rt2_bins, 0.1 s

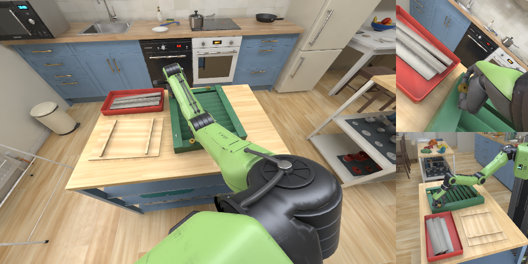R 735 -290 52, 0 0 -100, 95 -31 0, 8, tips 14 32 107, 21 65 109, 6 44 71, -10 41 62. Base. Head -35 52. Camera 111 -43 541, 51 -35 -79, -57 -82 0

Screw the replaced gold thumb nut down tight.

0 128 128 128 128 128 128 255 128 128 128 128 128 128 128 128 128 128 128 128 128 128 128 128 128
